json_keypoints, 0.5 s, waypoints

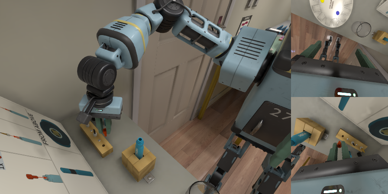R 490 -511 126, 0 0 -100, 57 -82 0, 14. L 429 -52 291, 0 0 -100, 0 -100 0, 110. Base. Camera 714 -219 547, -66 -43 -62, -60 80 7
{"right": {"points": [490.3, -511.2, 245.8, 480.1, -496.8, 125.8, 499.3, -524.9, 125.7]}, "left": {"points": [429.1, -51.9, 410.6, 429.2, -117.1, 290.7, 429.1, 12.9, 290.6]}, "base": [0.0, 0.0, 0.000]}

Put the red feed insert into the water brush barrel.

{"right": {"points": [473.7, -433.0, 319.4, 463.6, -419.2, 199.5, 482.0, -446.1, 199.3]}, "left": {"points": [429.0, -51.9, 410.6, 429.1, -116.9, 290.5, 429.1, 13.1, 290.6]}}
